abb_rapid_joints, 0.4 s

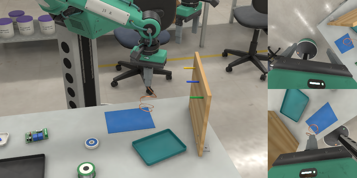R joints -45 138 35 101 120 -65 107, 588 -317 165, 0 1 -100, -94 -34 -1, 0. L joints 101 10 -85 84 100 -98 75, 575 -52 242, 0 0 -100, 0 -100 0, 110. Torso joints 604. Camera 1124 -1071 750, -52 65 -55, 78 62 0
T_ROB_R: MoveAbsJ [-45.3,138.0,35.1,101.2,119.7,-65.4,106.8], vmax, fine, tool0;
T_ROB_R: g_MoveTo 0.0;
T_ROB_L: MoveAbsJ [101.5,9.6,-84.6,83.7,100.4,-98.4,75.3], vmax, fine, tool0;
T_ROB_L: g_MoveTo 110.0;
Set_torso [604.4];

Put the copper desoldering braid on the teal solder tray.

T_ROB_R: MoveAbsJ [-50.4,138.2,36.0,87.9,121.4,-68.3,96.1], vmax, fine, tool0;
